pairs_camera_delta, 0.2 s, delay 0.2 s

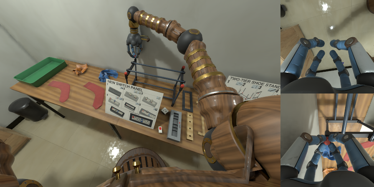R -45 -335 826, -1 62 78, -89 36 -29, 17, tips 0 -18 178, 19 -1 178, 0 18 179, -18 0 178. L -1018 143 371, 0 62 78, 97 -17 14, 30, tips 0 25 179, 25 0 179, 0 -25 179, -25 0 179. Base. Head -13 51. Camera 1532, 0 -62 -78

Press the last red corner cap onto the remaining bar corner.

R: position x=+1 y=+6 z=+8 grip=-15 thumb thumb_x=+0 thumb_y=+15 thumb_z=-8 index index_x=-20 index_y=+1 index_z=-12 middle middle_x=+0 middle_y=-22 middle_z=-14 ring ring_x=+19 ring_y=-1 ring_z=-11 | L: position x=+0 y=+0 z=+0 grip=-1 thumb thumb_x=+0 thumb_y=-1 thumb_z=-1 index index_x=+0 index_y=+0 index_z=+0 middle middle_x=+0 middle_y=+0 middle_z=+0 ring ring_x=+0 ring_y=+0 ring_z=+0 | base forward=+0 left=+0 turn_left=+0.0 | head pan=-0.1 tilt=+0.0
